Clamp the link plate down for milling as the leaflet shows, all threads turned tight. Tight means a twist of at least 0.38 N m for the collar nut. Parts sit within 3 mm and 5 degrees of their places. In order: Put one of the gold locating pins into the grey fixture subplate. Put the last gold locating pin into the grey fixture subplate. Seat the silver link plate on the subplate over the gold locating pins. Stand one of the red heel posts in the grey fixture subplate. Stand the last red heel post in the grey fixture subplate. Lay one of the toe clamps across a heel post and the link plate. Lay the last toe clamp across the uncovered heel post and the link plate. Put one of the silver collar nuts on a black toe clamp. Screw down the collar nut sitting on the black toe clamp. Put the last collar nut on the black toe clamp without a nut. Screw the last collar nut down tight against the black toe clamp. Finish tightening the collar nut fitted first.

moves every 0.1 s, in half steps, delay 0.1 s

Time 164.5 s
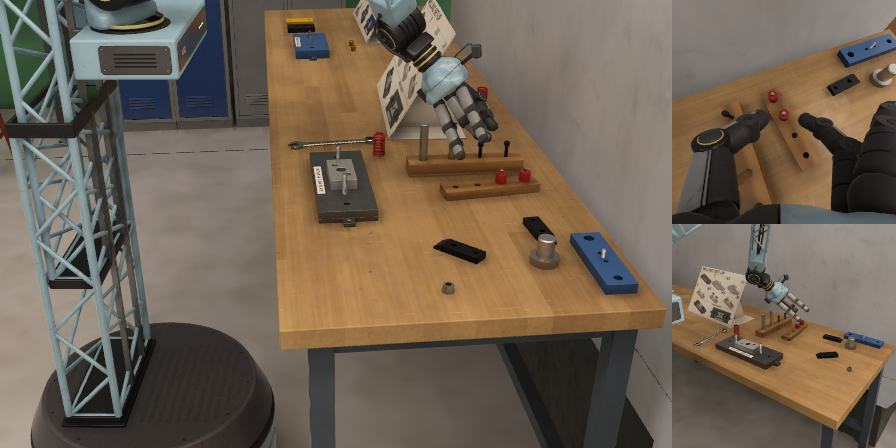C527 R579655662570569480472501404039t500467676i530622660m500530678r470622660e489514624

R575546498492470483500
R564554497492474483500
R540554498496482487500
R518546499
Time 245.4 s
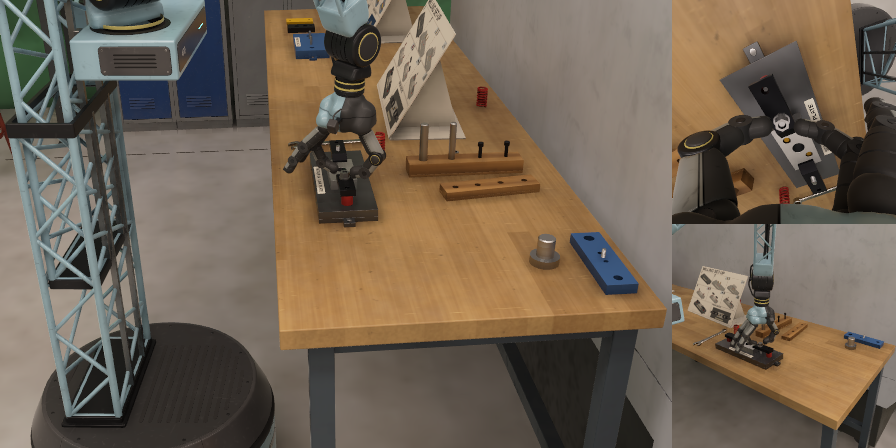C527 R499671644493600501402493521026t500473658i530613666m500523660r470615665e465500606

R500500497500404500500i500508493r500507494
R500500500500404500500r500503497
R501500501500424500500t500501500i500504497r500505496
R500500500500462500500
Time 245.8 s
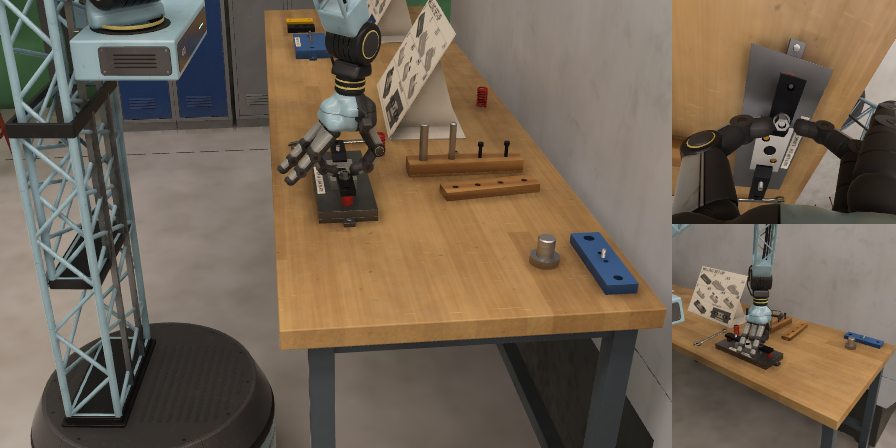C527 R500671643493600496412492454024t500475658i530620661m500522660r470620661e464502602

Ri500505496
Rr500501499
hold
hold
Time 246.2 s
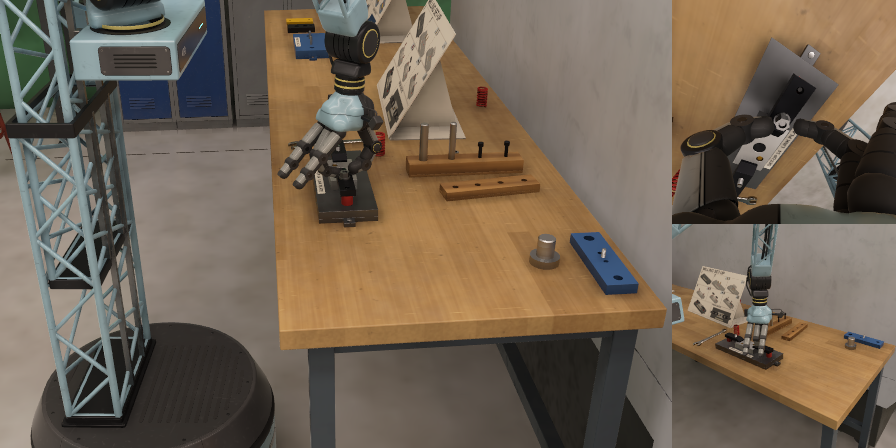C527 R500671643494600496416492446023t500475658i530625657m500522660r470625657e464502602

R500502500501490499500t500502500m500499500
R501504501501480499500t500505500m500495500
R501506501500474500500
R501506501500476500500t500504500m500495500
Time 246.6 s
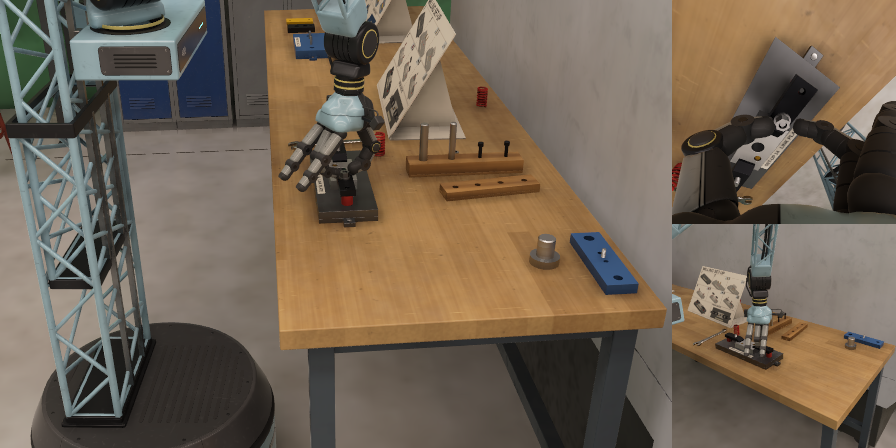C527 R500672643495600496422493438019t500478658i530623659m500520660r470625657e465503602

Rt500503500m500495500
R500502500500498500500t500503500m500500501
R500502500500504500500t500501499i500501499m500494497r500499501
R500502500500512500500t500508494i500498502m500482489r500495504
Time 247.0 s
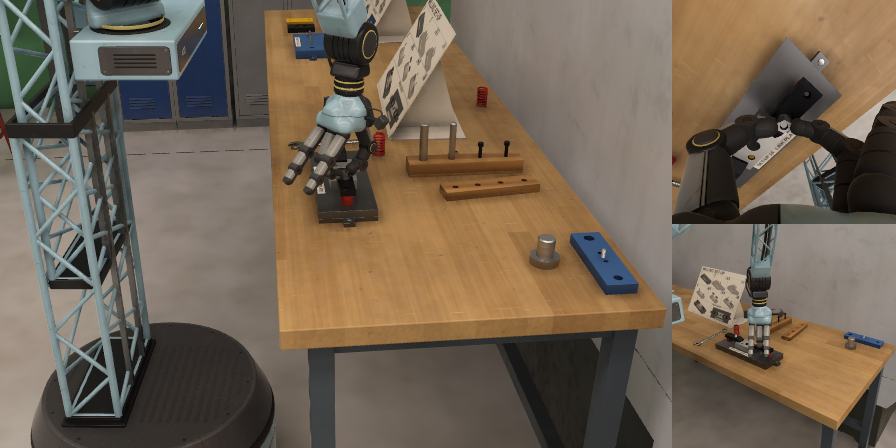C527 R500672643495600495427493432014t500481658i530623659m500518661r470625657e465503602

R500502500500540500500t500515491i500494505m500472481r500493506
R500500500500572500500t500516490i500491507m500471480r500493506e501498501
R501500501500588500500t500518490i500491507m500470480r500492506
R501500501500592500500i500493505r500492506
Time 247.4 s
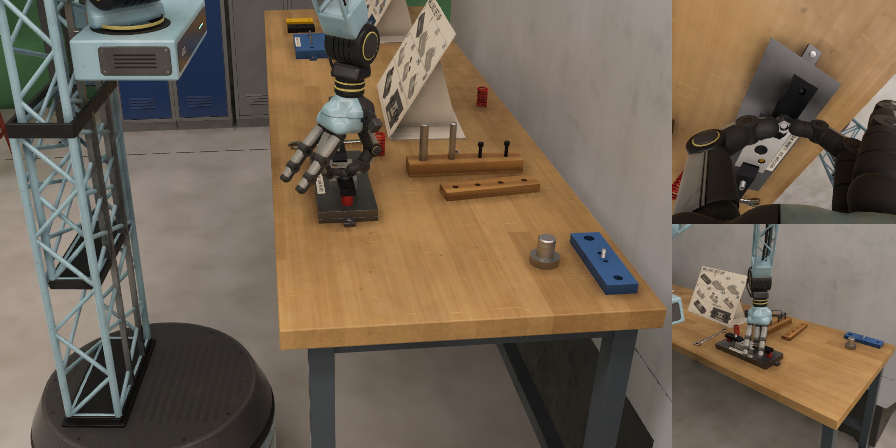C527 R500672643494600498408494462010t500482656i530614666m500515659r470618663e465503602

R501500501499592501500r500492506
R500500500499592501500i500499501r500492505
R500500500500592500500r500492505
R501500501501588501500
